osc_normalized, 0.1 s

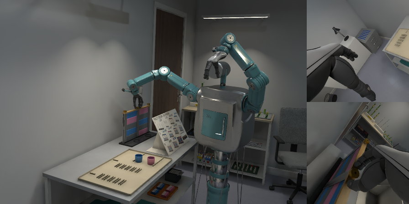R 251 -677 281, 0 0 -100, -98 -21 0, 42, tips 14 18 124, 21 76 125, 4 76 126. L 478 184 624, 0 0 -100, -100 0 0, 96, tips 15 12 123, 21 -106 124, 4 -106 125. Base. Camera 1749 1011 750, -69 -70 -18, -71 70 4

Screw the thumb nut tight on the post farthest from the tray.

[0.000, 0.000, 0.031, 0.000, 0.000, 0.000, 0.10, 0.000, 0.000, 0.000, 0.000, 0.000, 0.000, 0.000, 0.000, 0.000, 0.000, 0.000, 0.000, 0.000, 0.000, 0.000, -1.00, 0.000, 0.000, 0.000, 0.000, 0.000, 0.000, 0.000, 0.000, 0.000, 0.000, 0.000, 0.000]
